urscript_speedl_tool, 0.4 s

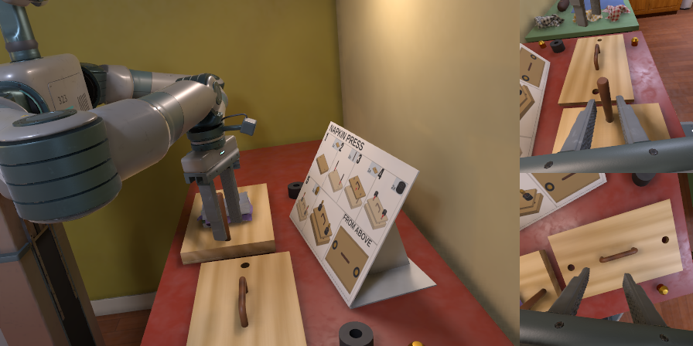R -116 377 707, 5 100 -2, -39 0 -92, 59. L -159 441 933, 9 60 -80, -99 -1 -12, 35. Base. Camera 565, -5 36 93, 99 14 0

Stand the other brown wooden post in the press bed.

speedl(in_tool([-0.001, 0.000, -0.001, 0.00, 0.00, 0.00]), a=5) # right
rq_move(138) # right
speedl(in_tool([0.018, -0.052, -0.141, 0.31, -0.20, -0.28]), a=5) # left
rq_move(184) # left
set_base([0.000, 0.000, 0.000])
